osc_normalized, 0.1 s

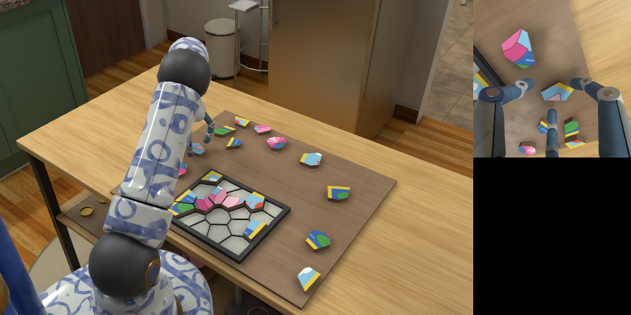R 529 280 50, 0 -1 -100, 82 58 0, 66, tips 0 -41 146, 36 21 147, -36 21 147. Base. Camera -217 -460 828, 62 48 -62, 61 -80 -2

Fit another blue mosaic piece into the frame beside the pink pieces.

[0.017, 0.008, -0.011, -0.004, -0.001, 0.020, 0.07, 0.000, 0.000, 0.000, 0.000, 0.000, 0.000, 0.000, 0.000, 0.000, 0.000, 0.000, 0.000]
